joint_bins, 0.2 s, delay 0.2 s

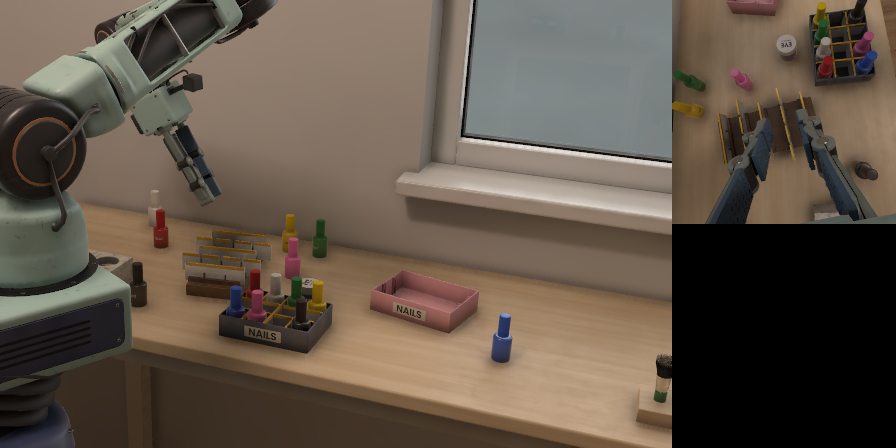R joints -7 65 70 94 -82 94 -35, 462 296 177, 31 -39 -87, -78 -63 1, 30. Torso joints 391. Camera -329 -894 637, 64 69 -34, 75 -66 4

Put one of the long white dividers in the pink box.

128 135 123 127 121 123 128 56 127
